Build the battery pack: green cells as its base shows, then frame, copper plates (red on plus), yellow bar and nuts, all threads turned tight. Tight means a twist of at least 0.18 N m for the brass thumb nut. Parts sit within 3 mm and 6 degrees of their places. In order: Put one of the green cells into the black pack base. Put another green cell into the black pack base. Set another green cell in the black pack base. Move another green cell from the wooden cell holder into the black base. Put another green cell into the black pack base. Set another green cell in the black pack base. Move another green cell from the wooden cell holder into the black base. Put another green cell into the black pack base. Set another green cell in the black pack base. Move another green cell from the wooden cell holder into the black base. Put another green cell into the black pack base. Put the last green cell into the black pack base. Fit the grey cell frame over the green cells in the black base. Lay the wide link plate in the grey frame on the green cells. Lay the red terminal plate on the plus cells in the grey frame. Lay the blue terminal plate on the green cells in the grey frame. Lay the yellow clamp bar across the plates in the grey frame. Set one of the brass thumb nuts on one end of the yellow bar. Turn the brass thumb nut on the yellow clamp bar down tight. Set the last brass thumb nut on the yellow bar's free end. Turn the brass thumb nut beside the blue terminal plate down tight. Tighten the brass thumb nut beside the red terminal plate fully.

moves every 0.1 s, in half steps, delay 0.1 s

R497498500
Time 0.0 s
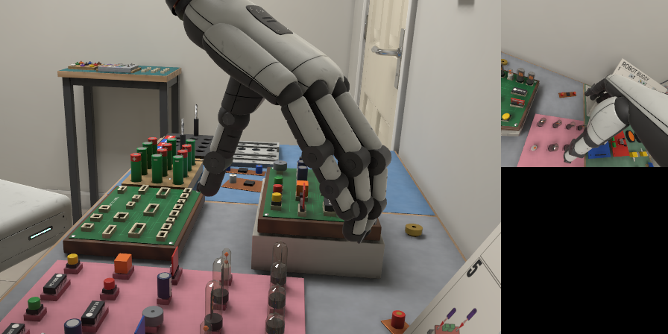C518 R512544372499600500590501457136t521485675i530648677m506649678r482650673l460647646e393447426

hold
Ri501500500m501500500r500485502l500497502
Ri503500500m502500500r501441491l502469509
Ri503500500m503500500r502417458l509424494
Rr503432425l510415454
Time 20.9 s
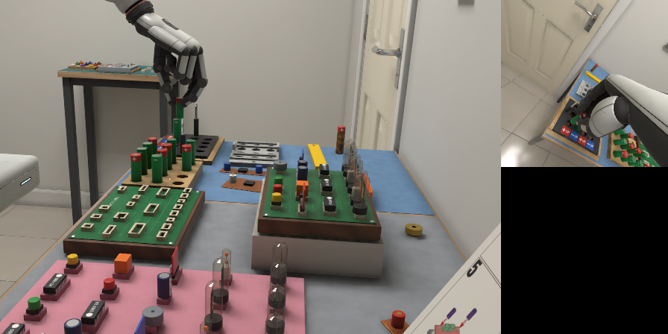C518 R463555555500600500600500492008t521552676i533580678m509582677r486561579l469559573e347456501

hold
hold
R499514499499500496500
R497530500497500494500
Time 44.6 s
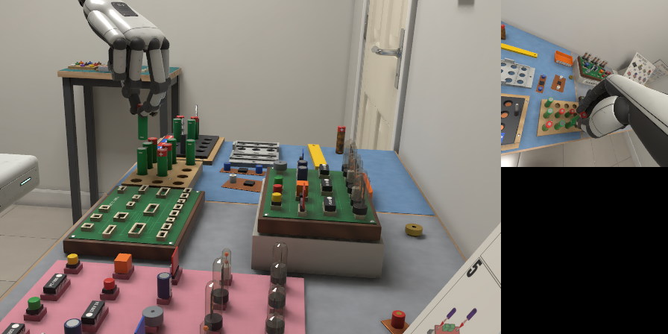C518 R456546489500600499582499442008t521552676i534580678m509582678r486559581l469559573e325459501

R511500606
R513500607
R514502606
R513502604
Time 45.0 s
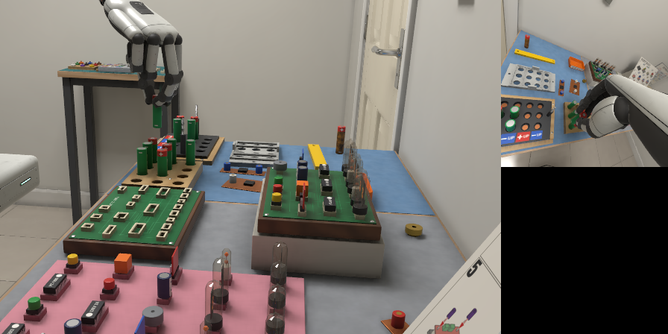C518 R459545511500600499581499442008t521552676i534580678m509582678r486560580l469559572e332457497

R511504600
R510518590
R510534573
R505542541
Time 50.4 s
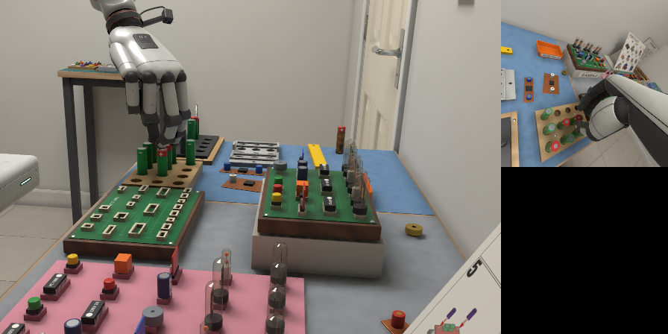C518 R464559483500600500564500423024t521544677i534589678m509589678r486557594l470555585e343456502

hold
R500508500
R500520500t500504500i500498500m500497500
R500526500t500506500i500496500m500495500
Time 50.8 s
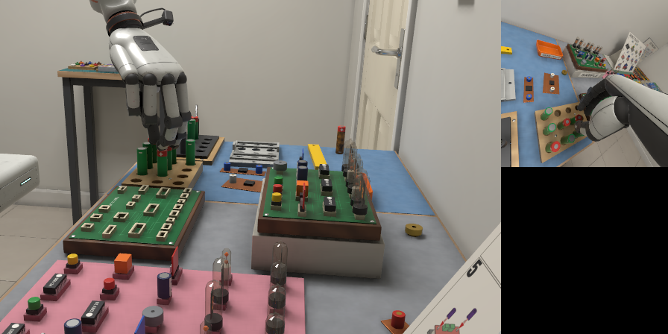C518 R465560483500600500564500423024t521544677i534589678m509589678r486557594l470555585e344456502

R499524499i500496500m500495500
R499520499t500505500i500496500m500495500
R499514499t500505500i500496500m500495500
Rt500505500i500496500m500495500
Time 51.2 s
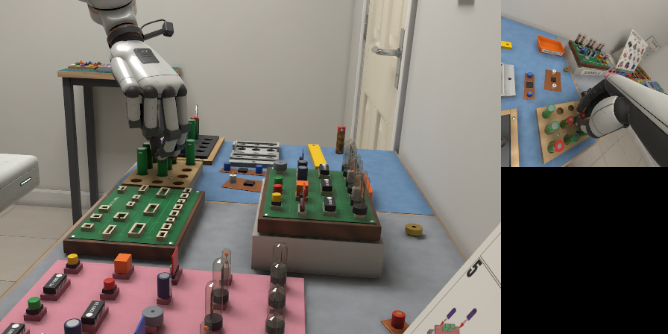C518 R465565483500600500564500423011t521551677i534584678m509582678r486557594l470555585e346456502

Rt500502499i499500500m500499499
Rt500506497i499498499m500498498r500500498l500500499
Rt501511496i499496498m500496497r500500496l501501496
Rt501513496i499494498m500494497r500500496
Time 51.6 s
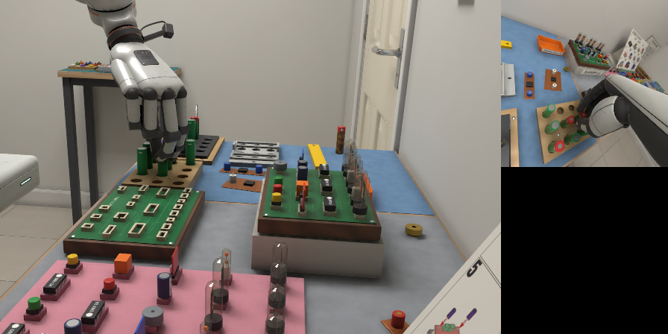C518 R465565483500600500564500423009t521552676i534583678m509581678r486557593l469555584e346456502

Rr500500496l501501496
R500494500r500500496l501501496
R500472500r500500496
R499442499r500501496l500501497
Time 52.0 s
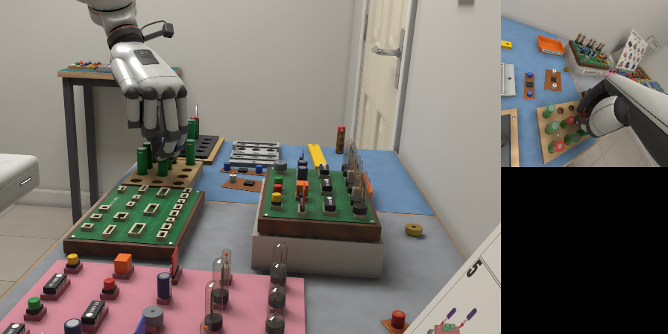C518 R465565483500600500564500423008t522553676i534583678m509581677r486557587l470557578e346456502

R499416499r500501496l500501497
R499402504
R500408523r499501496l500501497
R503428545
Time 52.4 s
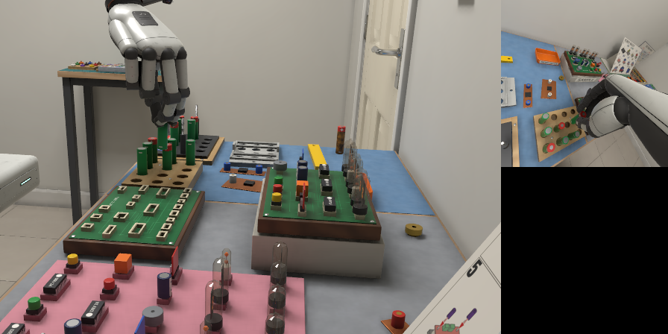C518 R465546484501600500564500423008t522553676i534583678m509581677r486558583l470558575e340456502

R508462575
R510490596t500511497r500502499l500501499
R511502609
R511502609
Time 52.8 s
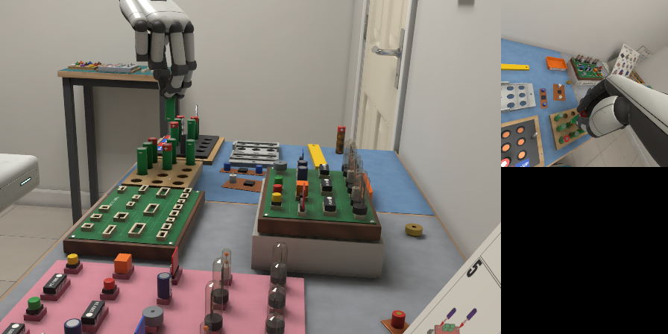C518 R466539501501600499564499423008t522553676i534583678m509581677r486560580l469559573e341456501

R511502606r499502499
R510502607
R509502606
R510508602
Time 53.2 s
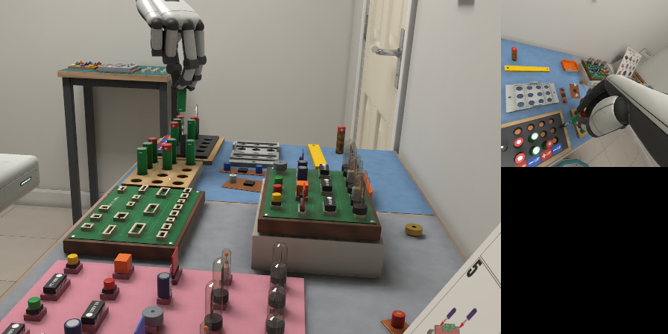C518 R469539527500600499564499423008t522553676i534583678m509581677r485561579l469560572e353456504

R507540571
R503572537
R502572513
R500552503
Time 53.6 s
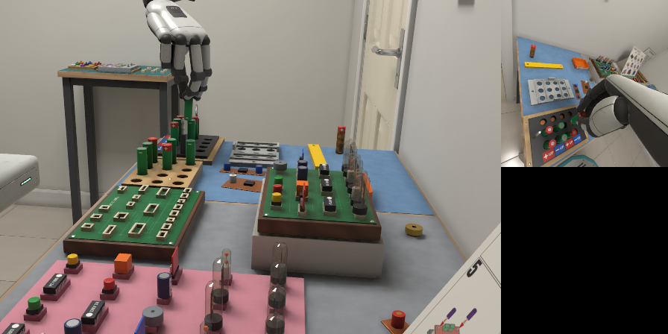C518 R470549538500600499564499423008t522553676i534583678m509581677r485561579l469560572e359457509

R499528499
R497512497
hold
hold
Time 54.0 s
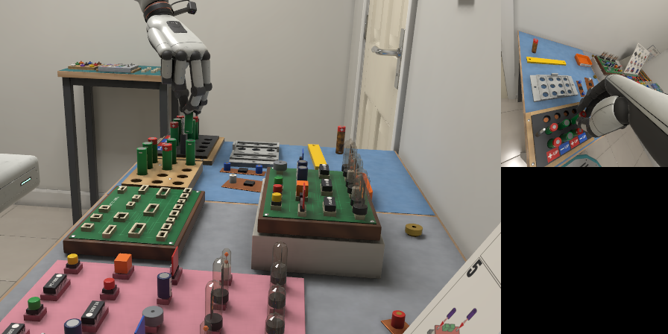C518 R470555538500600500564500423008t522553676i534583678m509581677r485561579l469560572e361457510

hold
R494516497500500494500
R491532497501500490500
R491536497501500493500
R497528497
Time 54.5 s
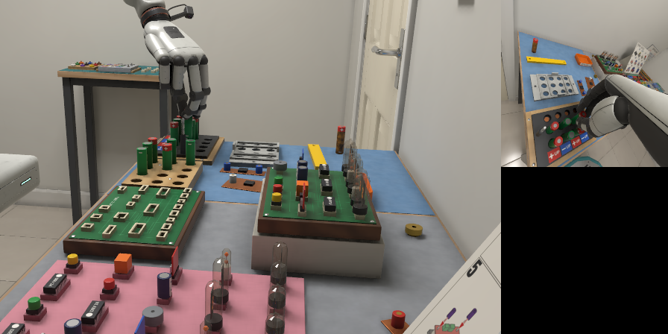C518 R470559538504600500564498423008t522553676i534583678m509581677r485561579l469560572e360457509

R499524499
R499520499
R499512499
hold
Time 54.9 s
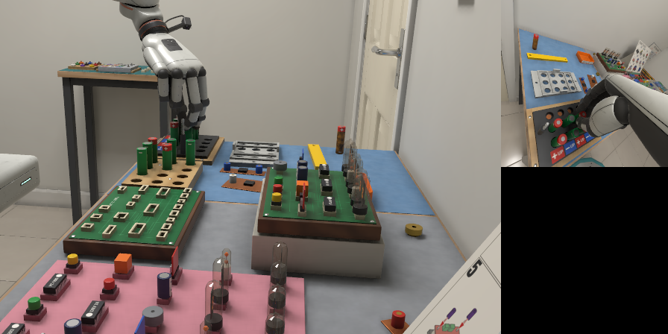C518 R470565538505600500564497423008t522553676i534583678m509581677r485561579l469560572e362457510

hold
hold
R499502499t500505498i499497499m500498499
R499506499t500501500i500499500m500499500
Rt500499500i500501500m500501500
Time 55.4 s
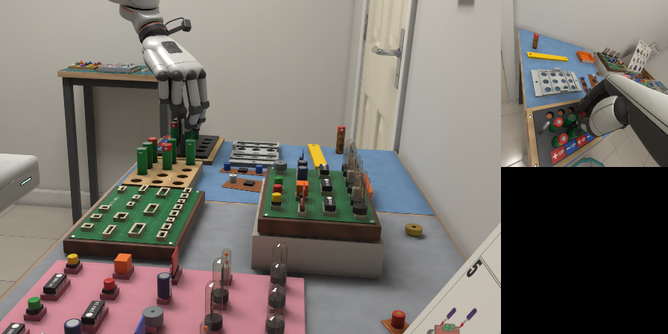C518 R470566538505600500564497423008t522553676i534583678m509581678r485561579l469560572e362457511

R497502497t500499500i500502500m500502500
R497498497t500498500i500503500m500503500
R499492499t500497500i500503500m500503500
R499472499t500497500i500503500m500503500
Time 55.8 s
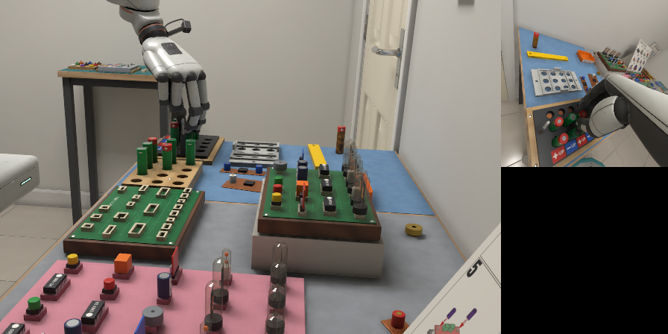C518 R470566538505600500564497423013t521551677i534586678m509583678r485561579l469560572e362457511

R499450496i500501500r500500501l500500501
R498432482t500496500i500502500m500504500r501497504l501497504
R498428465t500496500i500501500r500498504l500498504
R495452436500500503500r500498508l501498507
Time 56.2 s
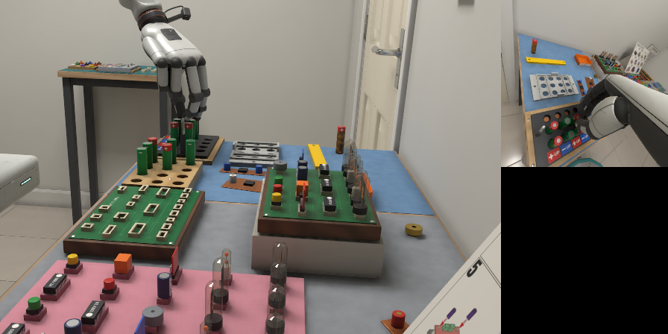C518 R469557536505600500564497423019t521547677i534588678m509587678r486560581l469559574e358456508

R492482414r500499505l501499504
R492500403500500503500
R490500401499500504500r500500503l501500502
R490500401
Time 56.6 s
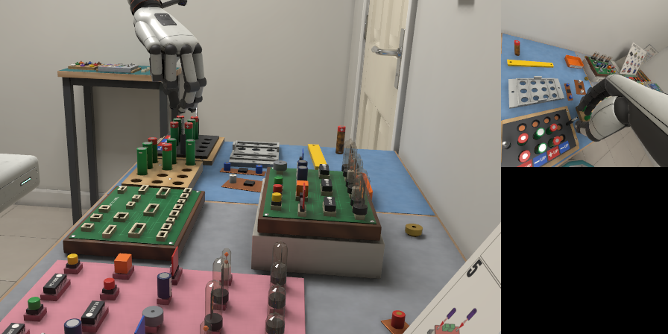C518 R468551517502600501565499424024t521544677i534589678m509589678r486558588l469556580e348456502

R490502404r500500503l500500502
R492514408499502501500r500500503l500500502
R492526419l500500502
R494532449r500499502
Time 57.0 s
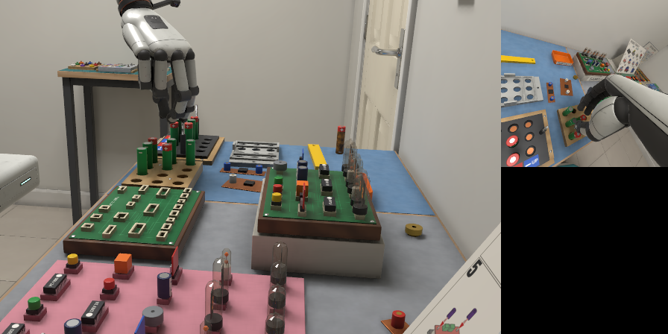C518 R466552499500600501564501424024t521544677i534589678m509589678r486558592l469556582e344456501

R495530479l501499501
R498522493l501499501
R500510497497500500500
R500502500
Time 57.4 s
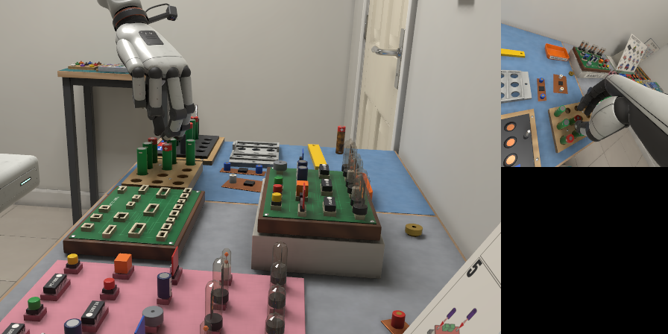C518 R465558492500600501564501423024t521544677i534589678m509589678r486557594l470556584e344456502

hold
hold
R499500499
hold
hold
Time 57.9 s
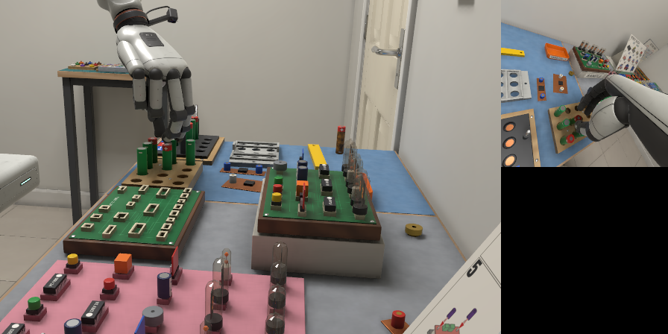C518 R465558492500600500564500423024t521544677i534589678m509589678r486557594l470555584e345456502

R500510500
R499520501t500503500i500497500m500498500
R497526500t500505500i500495500m500496500
R497524500i500495500m500496500
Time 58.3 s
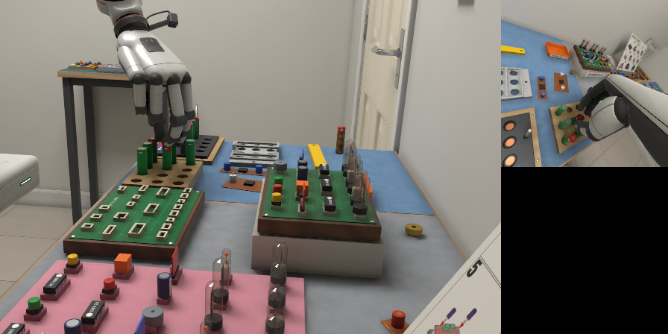C518 R465562493500600500564500423019t521547677i534587678m509587678r486557594l470555584e346456502

R499518499t500504500i500495500m500496500
R500512500t500504500i500495500m500496500
Rt500504500i500495500m500496500
R499502499t500499500i500494500m500501500
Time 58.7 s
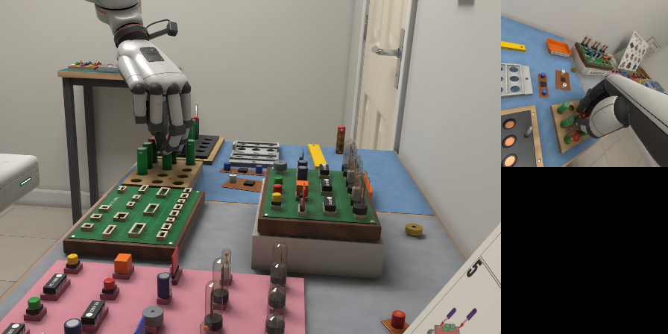C518 R465565493500600500564500423011t521550677i534581678m509583678r486557594l470555584e348456502

Rt500504498i499498499m500499499r500500499
Rt501509497i499497498m500496498r500500496l500501497
Rt501510497i499499498l501501496
Ri499497499r500500496
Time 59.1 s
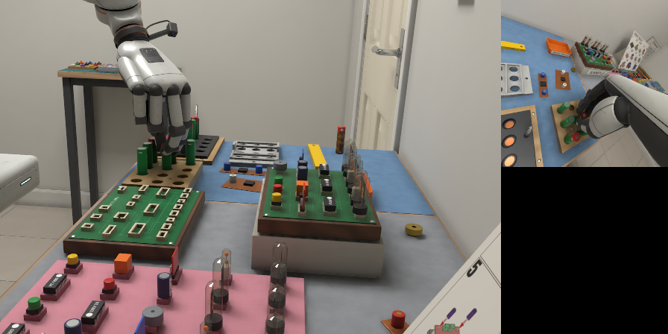C518 R465565492500600500564500423009t521551676i534580678m509583677r486557591l470556582e348456502

R500494500r500500496l501501496
R499472499r500500496
R499446499r500501496l500501497
R500418500i499496498r500501496l500501497
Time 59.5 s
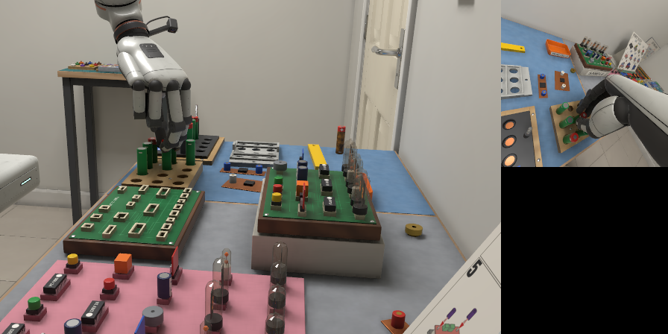C518 R465560492500600500564500423009t521552676i534580678m509583678r486557586l470557577e345456502

R500404503500502500500t501509497m500495498r500501496l500501497
R505408518500510500500t501510497i499495498r499501496l500501497
R509428539500518500500t501511497m499494498l500501497
R518462568500522503500r499502498
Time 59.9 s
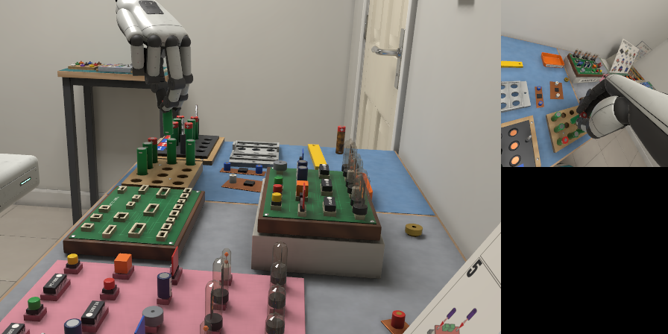C518 R466541497501600500558499419008t521552676i534580678m509583678r486558581l469559573e342456501

R524488590500522503500
R525500600500522503500
R524500601501522501500t501510497r500502499
R524502601501524501500
